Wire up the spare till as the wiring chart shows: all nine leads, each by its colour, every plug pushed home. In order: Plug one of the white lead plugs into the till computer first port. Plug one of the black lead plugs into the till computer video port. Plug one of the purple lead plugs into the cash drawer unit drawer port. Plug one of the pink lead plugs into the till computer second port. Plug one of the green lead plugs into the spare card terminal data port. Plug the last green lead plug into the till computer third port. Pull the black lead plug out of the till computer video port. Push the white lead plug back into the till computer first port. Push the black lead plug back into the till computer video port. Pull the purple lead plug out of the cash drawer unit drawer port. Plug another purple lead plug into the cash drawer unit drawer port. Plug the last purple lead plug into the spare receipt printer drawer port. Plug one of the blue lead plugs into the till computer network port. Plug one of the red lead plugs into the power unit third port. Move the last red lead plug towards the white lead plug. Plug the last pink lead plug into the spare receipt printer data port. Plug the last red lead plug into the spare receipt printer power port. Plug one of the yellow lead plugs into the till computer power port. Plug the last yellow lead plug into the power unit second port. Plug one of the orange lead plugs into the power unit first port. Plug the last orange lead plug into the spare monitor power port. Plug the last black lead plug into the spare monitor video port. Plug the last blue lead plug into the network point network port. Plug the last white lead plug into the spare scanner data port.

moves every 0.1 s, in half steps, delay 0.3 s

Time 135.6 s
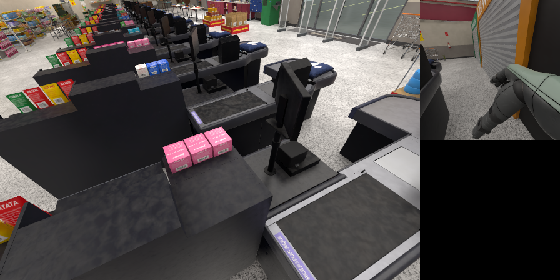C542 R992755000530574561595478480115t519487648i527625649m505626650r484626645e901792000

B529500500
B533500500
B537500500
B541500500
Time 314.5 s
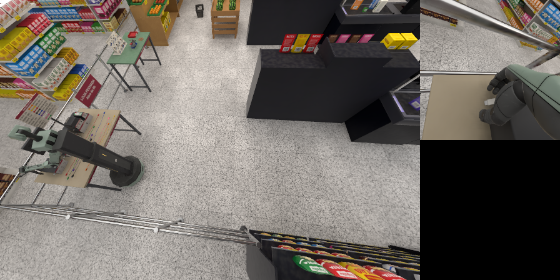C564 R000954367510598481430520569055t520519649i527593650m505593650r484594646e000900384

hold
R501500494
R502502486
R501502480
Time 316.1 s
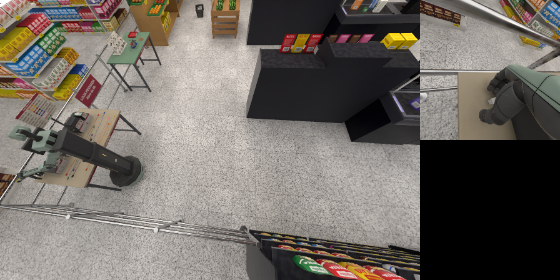C564 R000957349510598480431521569055t520519649i527593650m505593650r484594646e000893376

R499500496
R500500500
hold
R500498502
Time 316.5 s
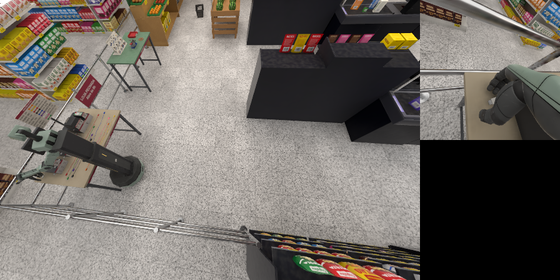C564 R000958345510598480431521569055t520519649i527593650m505593650r484594646e000890373

R499490504
R497480506
R497470506
R497464504
R498466502
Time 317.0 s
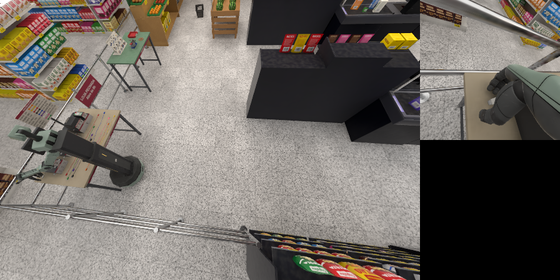C564 R000956346510598480431521569055t520519649i527593650m505593650r484594646e000890373

R500470500500502500500
R500482498
R500494500
hold
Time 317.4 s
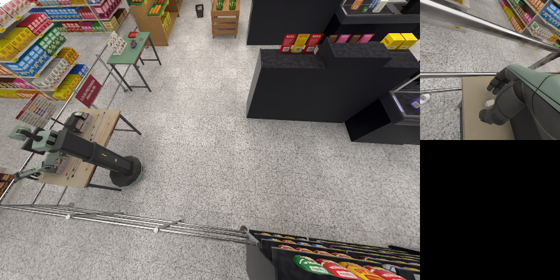C564 R000949347510598480431521569055t520519649i527593650m505593650r484594646e000890374

hold
hold
Rt500497501i500505501m500495498r500499499
Rt499487502i497515502m500476485r500483493
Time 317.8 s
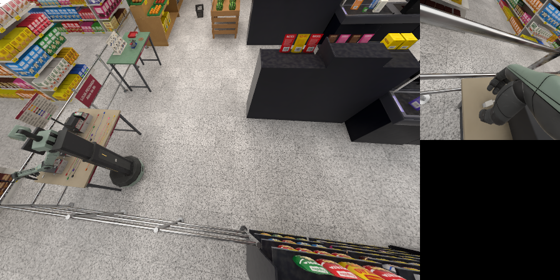C564 R000947347509598480431521569055t520519649i527593650m505593650r484594646e000890374

Rt500476500i495523500m501466466r502461471
Rt500473498i493522498m502467450r503458449
Ri495517496m502483458r505476446
Rt500490498m501494476r502493469
Ri499504499m501499491r499500487
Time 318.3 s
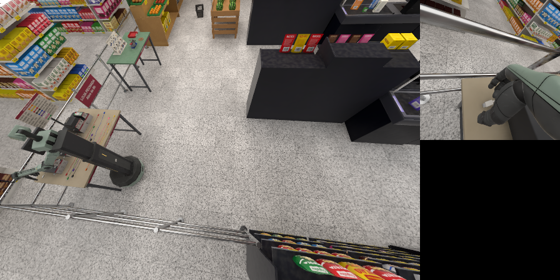C564 R000947347509598480431521569063t519506650i524608652m506569633r481573636e000889374

Rm500500497r500500494
hold
R500500500500498500500t500502501i500492502
R502498502504492499500t500506501i500489501
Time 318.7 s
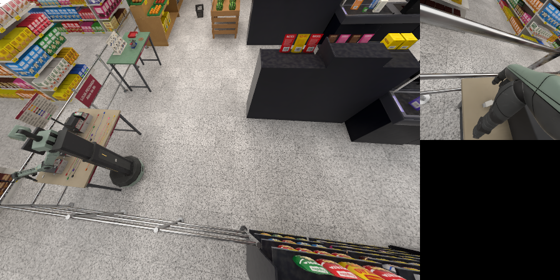C564 R000947347509598480431521569083t519487647i519625648m508552591r487548584e000889374

R501498506511488496500t500509501i500490501
R501500506511488496500t500511501i500492500
R501502506510488498500t500509500i500492500
R501502508510488498500t500506499i500490500
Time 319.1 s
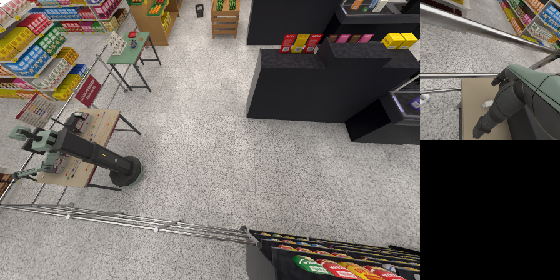C564 R000947347510598482429520568077t519489648i519617650m508553590r487548580e000890374

R501502508510488498500t500505498i500489495
R501502506512488498500t500507500i500489490
R503504507512488498500t500509500i501490485
R501504506510486500500t500509495i502491485
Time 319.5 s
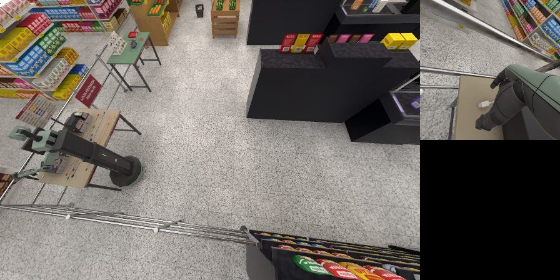C564 R000947349514599491424517562059t519501649i520606650m508553590r487548580e000888373

R503504507510486500500t501511488i502491491
R503504509512488498500t502510483i502491496
R501504506512488500500t502510485i501497499
R501504506510488500500t501509491i500497500
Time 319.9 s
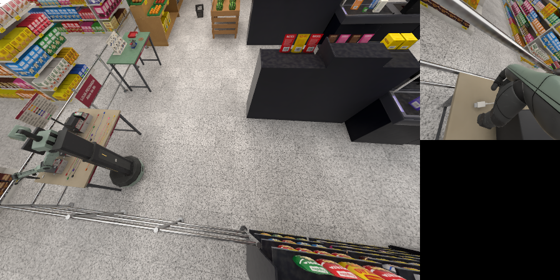C564 R000948351516599501418512555042t520511648i521591634m508553590r487548580e000888372

R503504507510488500500t501510496i500498500
R503504507512488500500t499500503i500495499m500500499
R503506507512488500500t499494502i500499500
R503506507510488500500t500496499
